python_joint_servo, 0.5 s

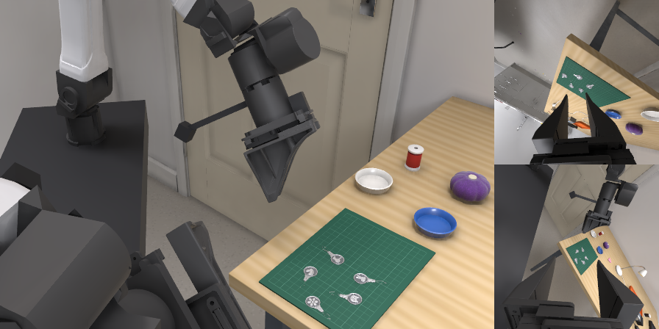R joints -29 -36 145 72 29 47, 211 -195 221, 41 77 -49, 81 -6 58, 75. L joints 35 9 118 18 75 25, 352 25 107, 31 -52 -79, 33 84 -43, 32. Camera 236 -559 557, 11 82 -56, 99 -14 0
right.servo_j([-0.503, -0.636, 2.539, 1.258, 0.509, 0.818])
right.gripper.move(0.075)
left.servo_j([0.604, 0.160, 2.053, 0.316, 1.316, 0.431])
left.gripper.move(0.032)

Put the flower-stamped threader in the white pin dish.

left.servo_j([0.761, 0.466, 1.611, 0.632, 1.448, 0.022])
left.gripper.move(0.028)
